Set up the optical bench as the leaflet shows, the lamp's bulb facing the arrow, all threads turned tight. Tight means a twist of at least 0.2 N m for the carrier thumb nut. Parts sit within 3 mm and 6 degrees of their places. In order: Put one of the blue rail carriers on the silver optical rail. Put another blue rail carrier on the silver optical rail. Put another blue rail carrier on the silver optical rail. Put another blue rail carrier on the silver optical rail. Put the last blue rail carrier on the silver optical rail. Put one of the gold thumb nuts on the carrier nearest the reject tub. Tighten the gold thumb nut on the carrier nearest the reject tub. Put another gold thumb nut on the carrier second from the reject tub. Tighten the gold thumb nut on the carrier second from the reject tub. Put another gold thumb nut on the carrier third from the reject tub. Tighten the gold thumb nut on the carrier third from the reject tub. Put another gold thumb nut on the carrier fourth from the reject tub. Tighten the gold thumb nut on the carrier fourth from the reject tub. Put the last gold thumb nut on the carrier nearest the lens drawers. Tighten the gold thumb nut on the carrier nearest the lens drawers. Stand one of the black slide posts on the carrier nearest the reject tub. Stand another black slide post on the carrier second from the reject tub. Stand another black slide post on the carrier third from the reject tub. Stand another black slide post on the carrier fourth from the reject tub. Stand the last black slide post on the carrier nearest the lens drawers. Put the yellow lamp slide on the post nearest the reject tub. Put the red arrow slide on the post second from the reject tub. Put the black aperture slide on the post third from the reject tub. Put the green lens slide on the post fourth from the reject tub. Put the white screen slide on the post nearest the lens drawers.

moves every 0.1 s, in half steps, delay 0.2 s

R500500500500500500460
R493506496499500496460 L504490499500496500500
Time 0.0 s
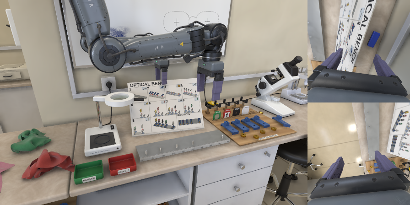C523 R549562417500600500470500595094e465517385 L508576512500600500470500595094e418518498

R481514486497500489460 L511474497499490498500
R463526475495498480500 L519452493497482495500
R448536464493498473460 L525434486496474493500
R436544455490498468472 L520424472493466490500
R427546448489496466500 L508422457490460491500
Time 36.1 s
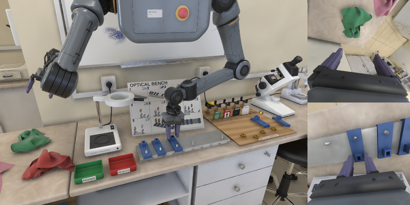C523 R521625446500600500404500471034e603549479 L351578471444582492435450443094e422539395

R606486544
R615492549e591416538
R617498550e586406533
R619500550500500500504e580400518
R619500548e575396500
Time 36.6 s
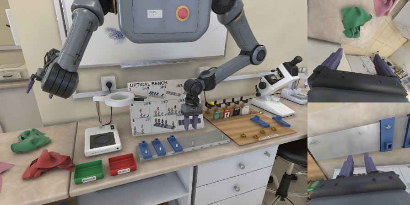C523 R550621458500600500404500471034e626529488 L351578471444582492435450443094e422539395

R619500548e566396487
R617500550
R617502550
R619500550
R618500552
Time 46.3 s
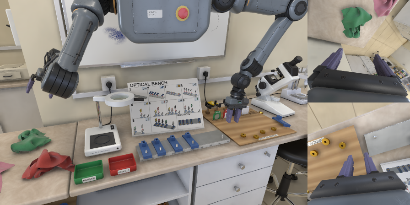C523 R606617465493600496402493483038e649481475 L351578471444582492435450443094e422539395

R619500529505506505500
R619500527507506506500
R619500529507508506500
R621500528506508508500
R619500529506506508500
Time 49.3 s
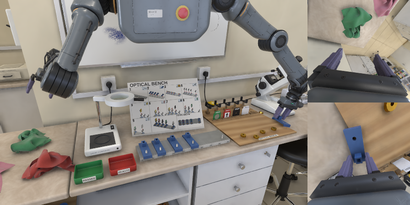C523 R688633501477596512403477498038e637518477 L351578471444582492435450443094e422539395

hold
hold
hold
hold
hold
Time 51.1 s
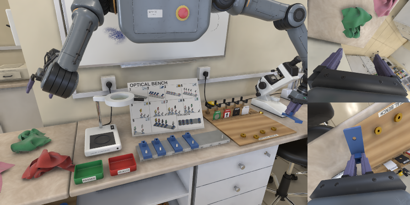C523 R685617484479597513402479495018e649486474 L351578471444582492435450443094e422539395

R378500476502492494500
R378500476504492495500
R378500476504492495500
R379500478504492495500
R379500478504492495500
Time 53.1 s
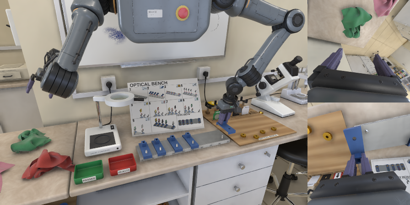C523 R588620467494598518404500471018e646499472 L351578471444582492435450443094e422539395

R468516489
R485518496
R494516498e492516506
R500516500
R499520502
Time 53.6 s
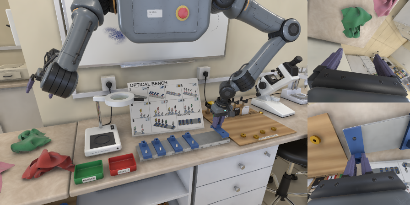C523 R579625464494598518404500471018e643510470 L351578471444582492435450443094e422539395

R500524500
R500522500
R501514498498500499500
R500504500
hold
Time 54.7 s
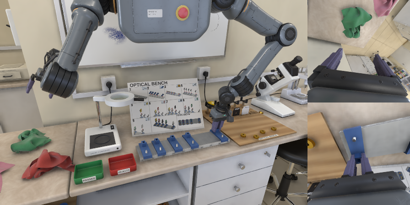C523 R579630464494598518404500471018e641513471 L351578471444582492435450443094e422539395

hold
R501488498
R504468495
R525458499498510499500
R559462510498524501500
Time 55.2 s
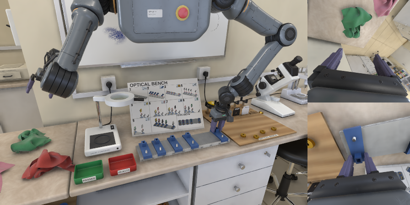C523 R579628464494598518404500471034e642511470 L351578471444582492435450443094e422539395

R590472525496536501500
R614482536496544501500
R622492547496548501500
R619498558496550501500
R609500570496550501500
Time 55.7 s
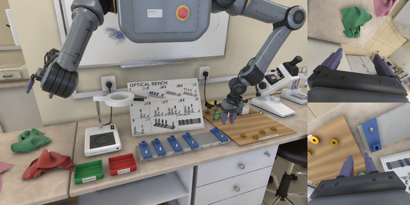C523 R602621469499599516400499500034e649489474 L351578471444582492435450443094e422539395

R604500581496550499500
R600500586498550499500
R600498588498548499500
R600500588499548498500
R600500588499550498500
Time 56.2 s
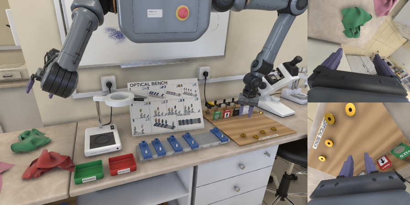C523 R632621490505599512411499546034e650478476 L351578471444582492435450443094e422539395

R598504588501550498500
R598510588501550496500
R596516585501550496510
R593522584504548495500
R581524573504542495500
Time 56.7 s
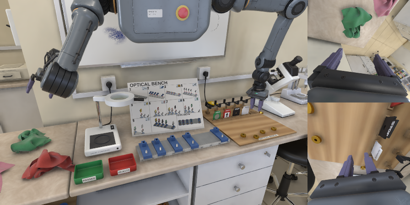C523 R660622514512599508443501582034e648485480 L351578471444582492435450443094e422539395

R558520552503532497500
R535512531501518498500
R515504513501506498500
hold
hold
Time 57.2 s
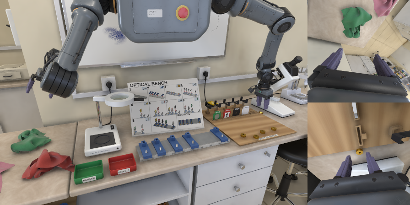C523 R676627529516599505470500595044e644498485 L351578471444582492435450443094e422539395

hold
hold
hold
R503524503e490520514
R507544504
R504546507
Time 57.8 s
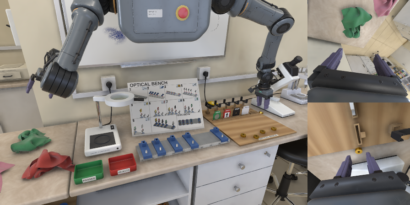C523 R677627529517598505470500595044e644500486 L351578471444582492435450443094e422539395

R506536502
R504520501
hold
hold
R500500500500500500460
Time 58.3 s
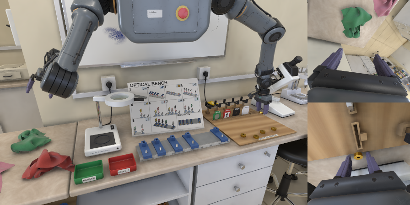C523 R678637530517598505470500595044e639508489 L351578471444582492435450443094e422539395

R500500500500500500460
R500500500500500500460
hold
hold
R500500500500500500471
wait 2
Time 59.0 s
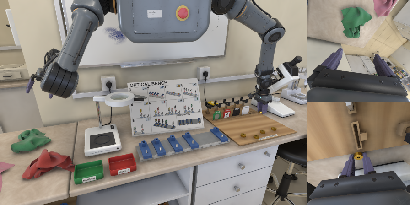C523 R678637530517598505470500595026e640508489 L351578471444582492435450443094e422539395

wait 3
R501482498
R498466493501500496500
R494472469504500485500
R488488447508500473500
R482496432510500465500
R482498432510500465500
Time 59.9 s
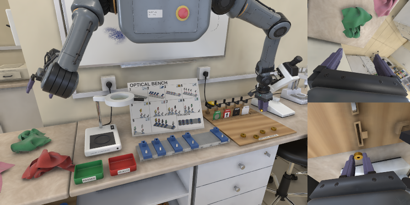C523 R677631525525596507470501595026e645499483 L351578471444582492435450443094e422539395

R487504451508500473500
R493510473504500485500
R495514488502500494500
R499516496501500498514
R501512498
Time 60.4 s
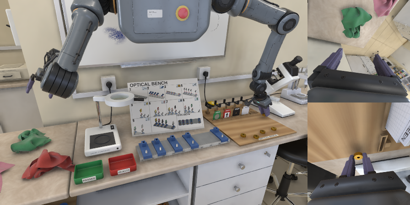C523 R673633512547587513470502595026e645498480 L351578471444582492435450443094e422539395

hold
hold
hold
hold
R500500500499500502500
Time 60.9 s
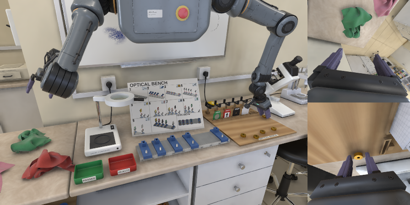C523 R673634512547587513470502595040e645500480 L351578471444582492435450443094e422539395

R500502500496500515500
R500504500491500531500
R500506500487500546500
R496506499482500555500
R494504498484500550500
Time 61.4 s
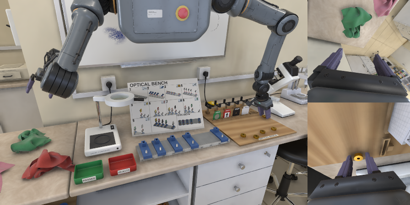C523 R673636512527596508470501595040e645498480 L351578471444582492435450443094e422539395

R494500500490502535500
R494500498495502519500
hold
hold
hold
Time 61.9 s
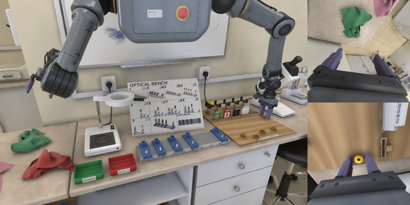C523 R672636511500600500470500595040e644502482 L351578471444582492435450443094e422539395

R502500501
R502500501500500500460
R502500501
hold
hold
hold
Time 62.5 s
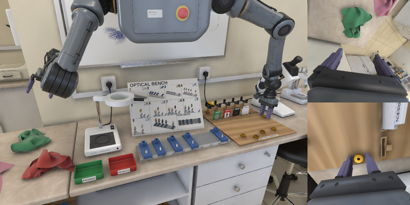C523 R672636512500600500470500595040e644502482 L351578471444582492435450443094e422539395

hold
hold
hold
R487486494500486500500
R473472486500468500500
R457468475498446501500
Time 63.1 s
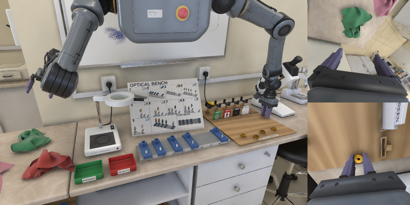C523 R671635511500600500466500594026e645500482 L351578471444582492435450443094e422539395

R441472467497428503500
R431474466497420503500
R431472464497420503500
R432472462496418505500
R429476463498418506500
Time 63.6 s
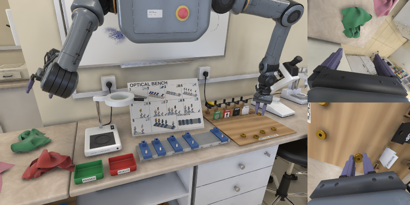C523 R655627503499600497415501553026e648486479 L351578471444582492435450443094e422539395

R427480465498418506500
R427484463498418506500
R426492460498418506500
R424496460498418508500
R422500459500418508500
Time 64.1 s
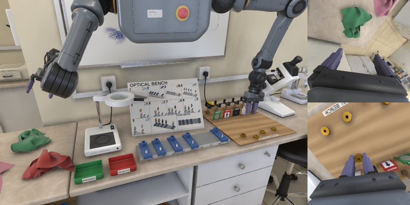C523 R635622493497600494403496477026e649480477 L351578471444582492435450443094e422539395

R422500461500420508500
R422500459500420508500
R424500460502418507500
R422500459502418507500
R422500461502418509500
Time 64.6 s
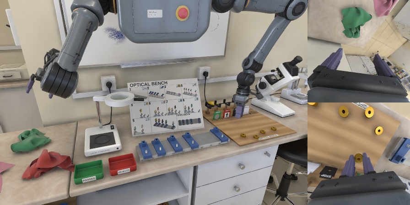C523 R613621482496600492448491415026e649484477 L351578471444582492435450443094e422539395

R422500461502418509500
R423500462502418509500e492538508
R422500459504418509500
R421500463504418509500
R423500457504420507500
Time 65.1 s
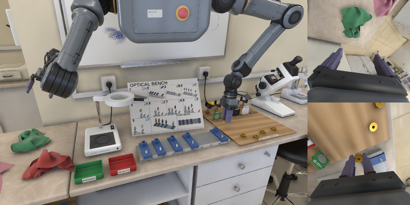C523 R591621472495599491524492403026e647494478 L351578471444582492435450443094e422539395

R424500460504418507500
R424500460504418507500
R422500461504418507500
R422498459504418507500
R423500462504420507500e461566512
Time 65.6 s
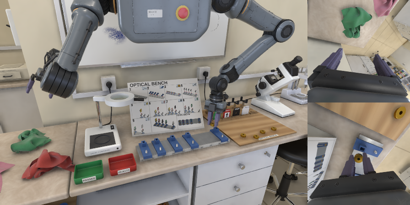C523 R570622461495599490586499449026e641510479 L351578471444582492435450443094e422539395

R423500462504418507500e453568518
R423500464506418508500e447568520
R422500459506418508500e437570526
R422500459505418505500e425570529
R423500462505418505500e419568523
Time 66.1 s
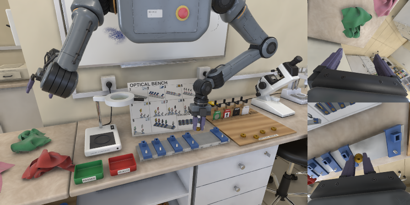C523 R548622450496600492597506525026e627529484 L351578471444582492435450443094e422539395

R423500464505420505500
R424500460505420504500
R424498460505418504500
R424498460503418503500
R423500462503420503500
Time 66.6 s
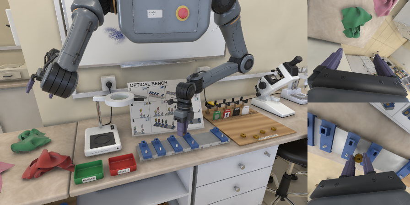C523 R526622440497600494549506587026e604547484 L351578471444582492435450443094e422539395

R424500460506420502500
R423500462506418502500
R423500462504418501500
R423502462504420501500
R425506462504422501500
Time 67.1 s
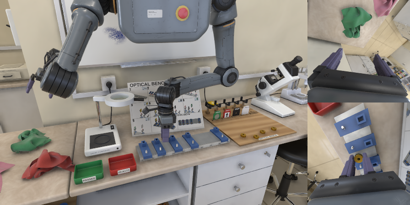C523 R507622430498600497480503598026e586557472 L351578471444582492435450443094e422539395

R431508466504424499500
R447508475502440499500
R466508482501460498500e452498495
R486504492500480500500
R497500497
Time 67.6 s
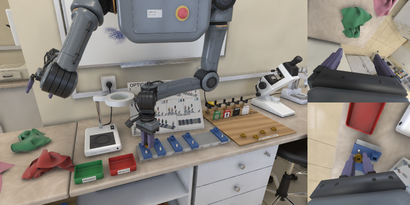C523 R488624421500600500422500562026e558559463 L351578471444582492435450443094e422539395

hold
R500500500500500500500
R500502500
R500510500
R500516500
R499518502
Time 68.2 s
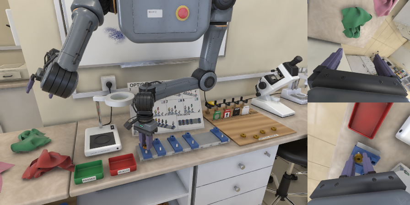C523 R488624421500600500420500560026e556559465 L351578471444582492435450443094e422539395

R502516501
R502514501
R500512500
hold
R500504500
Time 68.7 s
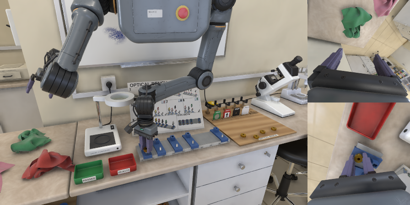C523 R488629421500600500420500560026e554559469 L351578471444582492435450443094e422539395

hold
hold
R500504500500530500500
R500504500500564500500
R500504500500588500500
R500504500500602500500
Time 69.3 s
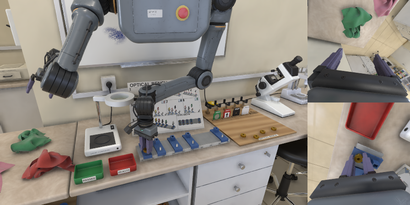C523 R488629421500600500431500572026e556559469 L351578471444582492435450443094e422539395

R500504500498608499500
R499504502498612499500
R499502502501612498500
R499502502501610498500
R499502502500610500500
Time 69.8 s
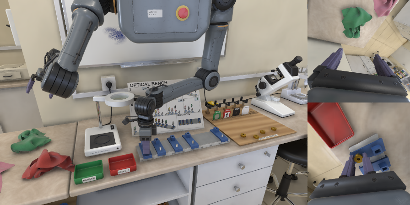C523 R488629421500600500522500598026e563560466 L351578471444582492435450443094e422539395

R499502502500612500500
R499502502500610500500
R499502502500608500500
R501502502500610500500
R501502502500610500500
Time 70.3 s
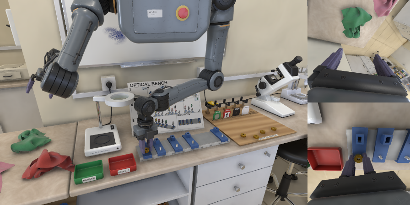C523 R488629421500600500595500530026e566560464 L351578471444582492435450443094e422539395

R501502502500608500500e502500478
R501502502500608500500
R501502502498608499500
R501502502498608499500
R501502502501608498500
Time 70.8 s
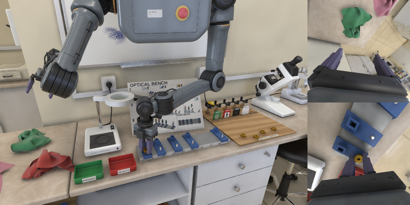C523 R488629421500600500573500432026e566560459 L351578470444582492435450443094e422539395

R501502502501608498500
R501502502498608499500
R501502502500610500500
R501502502500610500500e493488438
R502502501498608499500
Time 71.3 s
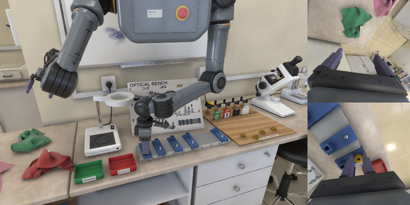C523 R488629421500600500488500401026e564559452 L351578471444582492435450443094e422539395

R502502501500608500500
R502502501500608500500
R502502501498608499500e500476434
R502500501498606499500
R502500501500592500500
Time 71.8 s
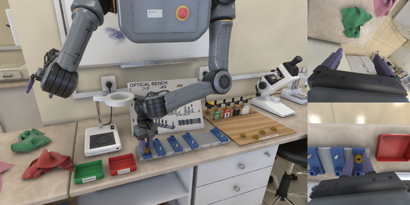C523 R488629421500600500404500471026e563553430 L351578471444582492435450443094e422539395

R502502501500572500510e496480463
R502500501500542500509
hold
hold
hold
